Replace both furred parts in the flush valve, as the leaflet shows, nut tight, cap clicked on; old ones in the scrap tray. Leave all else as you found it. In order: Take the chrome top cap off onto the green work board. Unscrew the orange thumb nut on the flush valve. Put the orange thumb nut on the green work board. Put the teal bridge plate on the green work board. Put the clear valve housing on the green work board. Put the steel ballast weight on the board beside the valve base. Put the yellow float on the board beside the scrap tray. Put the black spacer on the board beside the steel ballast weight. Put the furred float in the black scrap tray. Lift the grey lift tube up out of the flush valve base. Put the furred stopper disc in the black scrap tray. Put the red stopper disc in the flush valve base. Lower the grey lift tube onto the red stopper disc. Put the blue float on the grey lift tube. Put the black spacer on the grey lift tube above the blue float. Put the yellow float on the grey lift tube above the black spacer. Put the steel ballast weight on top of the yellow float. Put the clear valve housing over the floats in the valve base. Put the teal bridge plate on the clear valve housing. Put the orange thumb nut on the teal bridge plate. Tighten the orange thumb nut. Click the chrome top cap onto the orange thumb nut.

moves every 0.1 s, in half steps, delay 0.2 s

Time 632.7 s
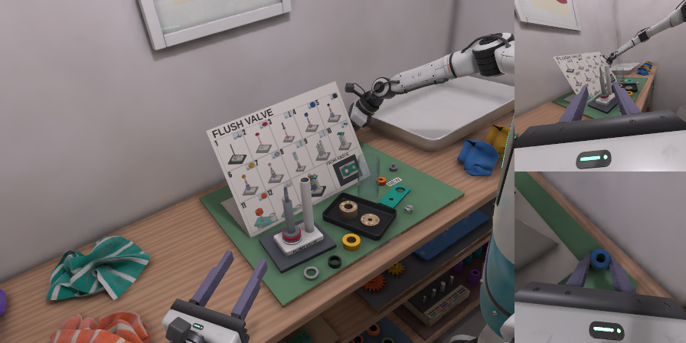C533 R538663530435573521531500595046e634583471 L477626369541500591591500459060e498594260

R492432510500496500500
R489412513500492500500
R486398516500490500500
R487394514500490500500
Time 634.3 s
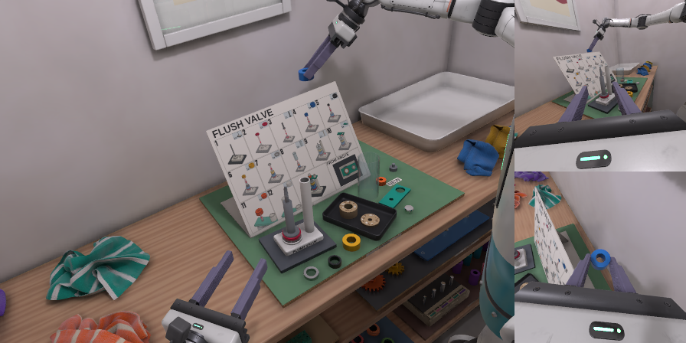C533 R522591514432573505508500600046e630557472 L477626369541500591591500459060e498595260

R466450408500490500500
R466454406500488500500
R468458405500490500500e484472494
R468460405498490501500e481470493
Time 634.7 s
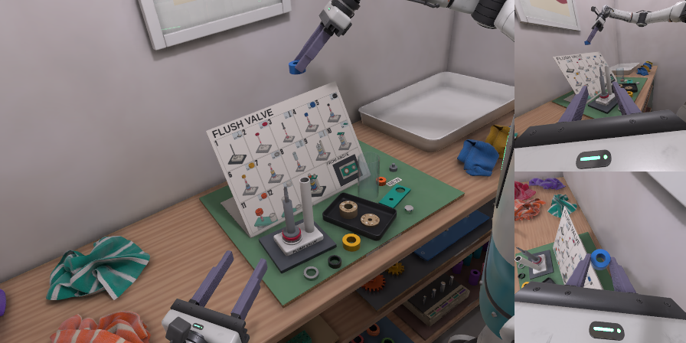C533 R514579494432573500500500600046e627553471 L477626369542500591591500458060e498595260

R467464403498490501500e477476492
R469470401500490500500e475478490
R468472399500490500500e472478489 L500500500
R469476396498490501500e468476488
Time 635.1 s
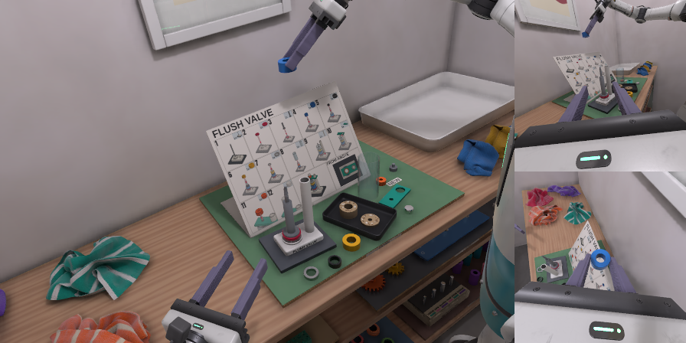C533 R507571473432573495493500600046e622547469 L477626369542500591591500458060e498594260

R469484396498490501500e467476486
R469492396500490500500
R474508397500490500500
R476522399500490500500
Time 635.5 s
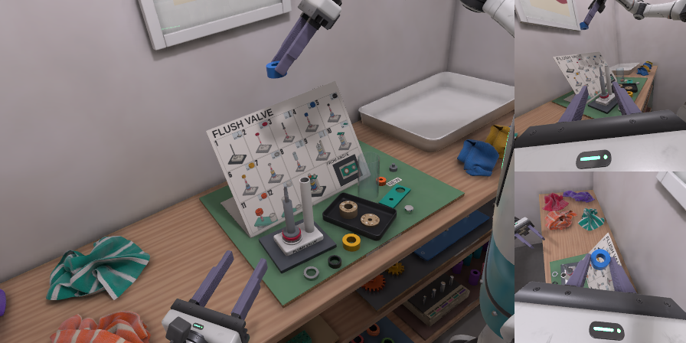C533 R500566450433573490486500599046e615541466 L477626369541500591591500459060e498594260

R483546409498490501500
R490566420498490501500
R497584437500490500500
R501594450500490500500e491524507
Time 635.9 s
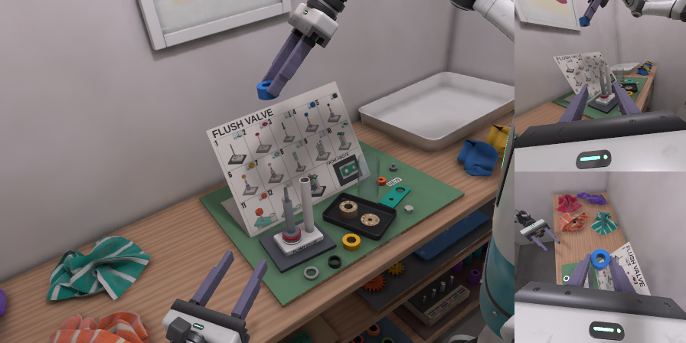C533 R496574429434573485479500598046e609542464 L477626369542500591591500458060e498594260

R506600463498490501500e496530509
R510602470498490501500e499538513
R510600476500490500500e497540511
R511596480500490500500e494538508
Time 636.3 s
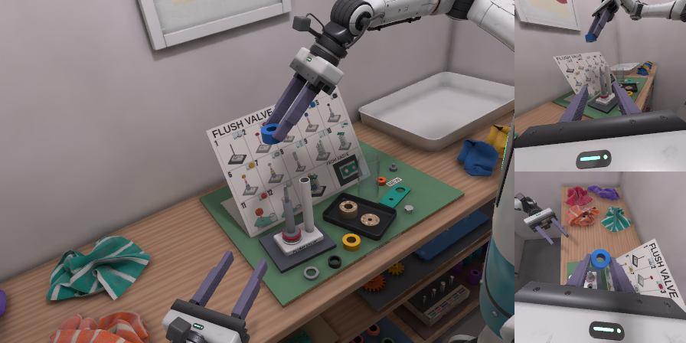C533 R496597418435573480471500596046e607548466 L477626369541500591591500459060e498594260

R508574485500492500500
R506548490
R503524495500498500500
hold
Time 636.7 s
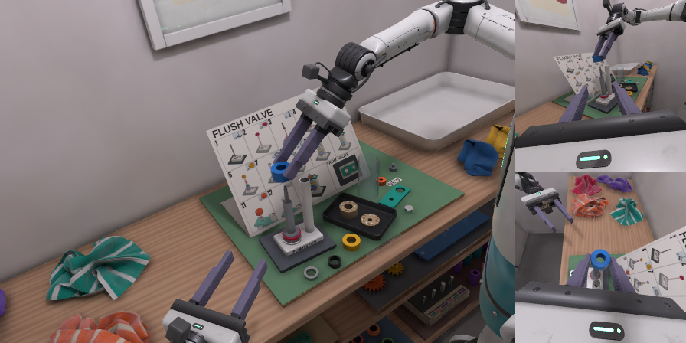C533 R498613415436573476465500594046e606555467 L477626369541500591591500459060e498594260

hold
hold
hold
R500516500
R500534500
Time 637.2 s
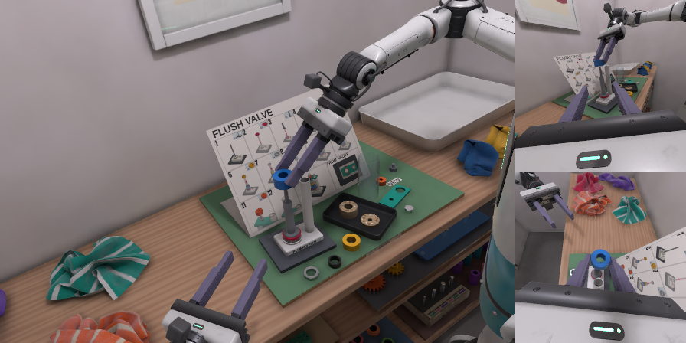C533 R498614414436573476465500594046e606556468 L477626369541500591591500459060e498594260

R502552499
R500558500
R500552500
R500544500
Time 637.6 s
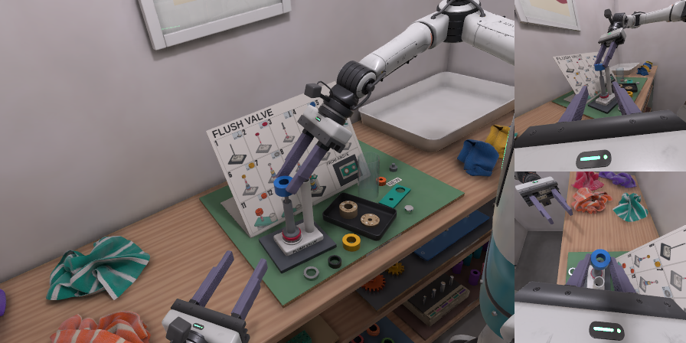C533 R498623414436573476465500594046e605560468 L477626369542500591591500458060e498594260

R502556499e491520498
R500574500
R500580500
R501576502
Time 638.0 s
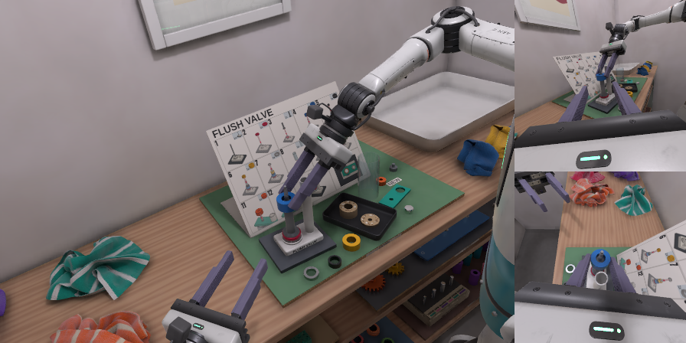C533 R498635414436573476465500594046e603566468 L477626369541500591591500459060e498595260

R500556500
R500532500
R500514500
hold
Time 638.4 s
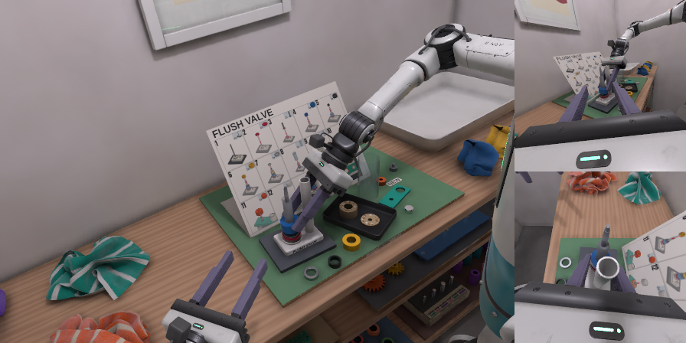C533 R498649414436573476465500594046e601574467 L477626369541500591591500459060e498594260

hold
R501502502500500500510
hold
hold
R500502500
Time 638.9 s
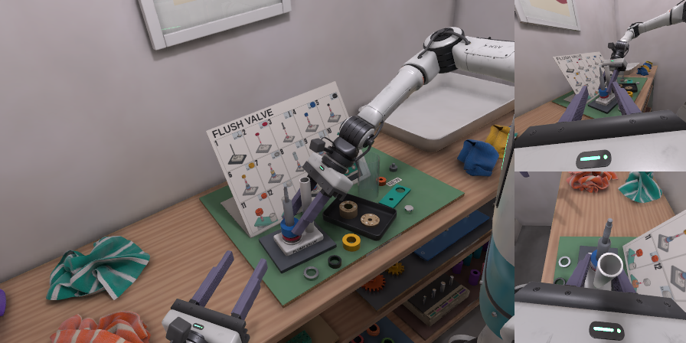C533 R498650414436573476465500594046e602575467 L477626369541500591591500459060e498594260

hold
hold
hold
hold
hold
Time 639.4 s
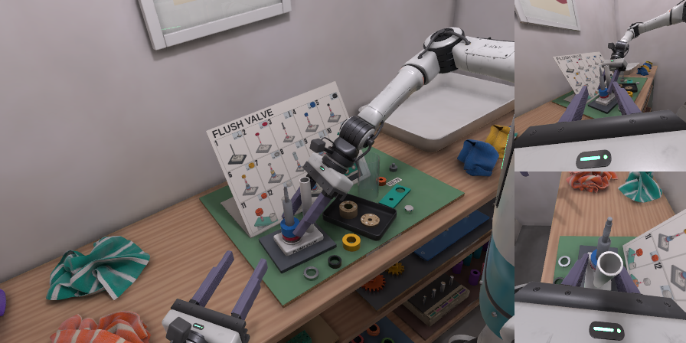C533 R498651414436573476465500594056e602575467 L477626369542500591591500458060e498594260

hold
hold
hold
R498498501
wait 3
R500484500e500486500
R500464500e501470502
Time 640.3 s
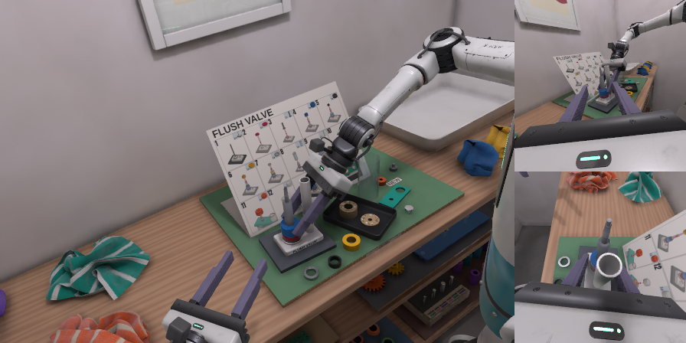C533 R498650414436573476465500594056e601575467 L477626369541500591591500459060e498594260

R500436500
R501416498
R499398498
R502398499501500498491
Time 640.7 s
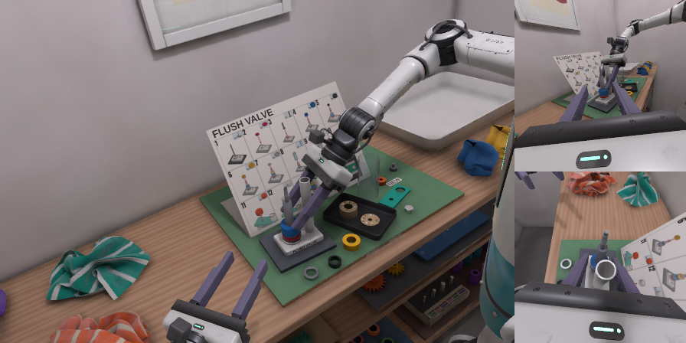C533 R498640414436573476465500594056e603566468 L477626369541500591591500459060e498595260

R500402500501502498500e507446496
R505412495501506496500e502446491
R520442482503514489500e492448486
R537474469505522482500
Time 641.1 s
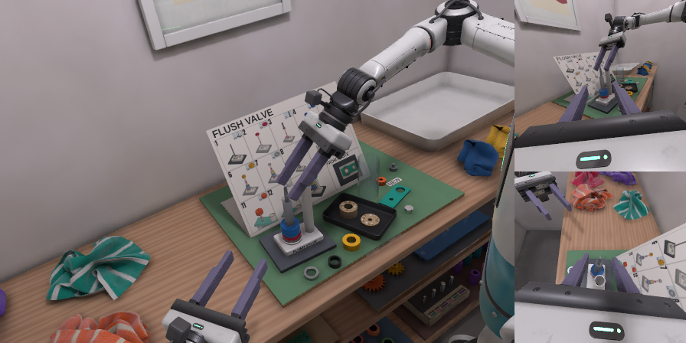C533 R498618414437574477466500594052e605555467 L477625369542500591591500458060e498594260

R546504464506526478500
R546526464504526476500
R543542467504526476500
R540550470502528477500
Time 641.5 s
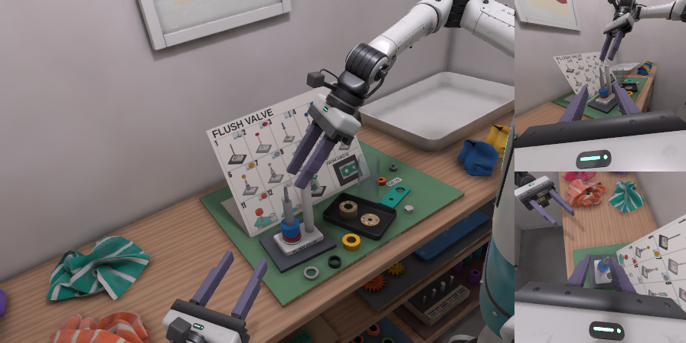C533 R507614407445583490482500598047e599546462 L477626369542500591591500458060e498594260

R534556474502528477500
R529560477500526477500e447500467
R524564481497526476500
R520564484497526476500
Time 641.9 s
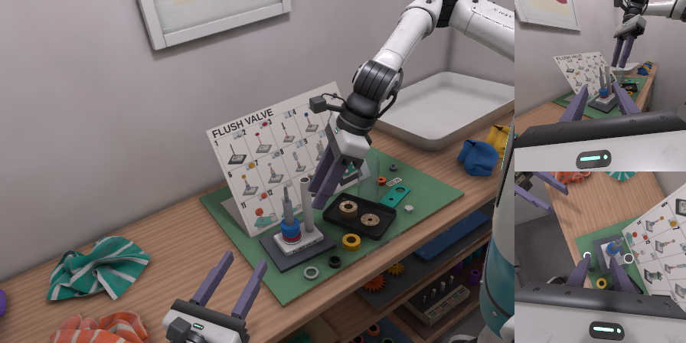C533 R515625401459591501503500600047e588545455 L477626369541500591591500459060e498594260

R517568487496528476500
R514568490496528478500
R512568490494526479500
R511568493492526477500
